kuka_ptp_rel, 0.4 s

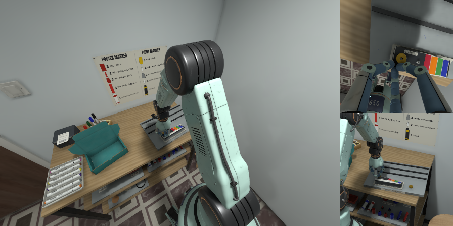R joints 12 24 117 2 32 97, 404 -89 78, -2 0 -100, -34 -94 1, 5, tips 0 -13 146, 4 7 143, -10 2 145. Torso joints 279. Base. Camera 35 159 713, 55 -45 -70, -63 -78 0

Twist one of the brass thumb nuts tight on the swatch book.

PTP_REL {A1 0.07, A2 -0.26, A3 0.02, A4 -0.01, A5 0.24, A6 -0.06}
GRIP(18.3)
SET_index({index_x 5.8, index_y -0.6, index_z 1.0})
SET_middle({middle_x 0.6, middle_y 2.3, middle_z 0.6})
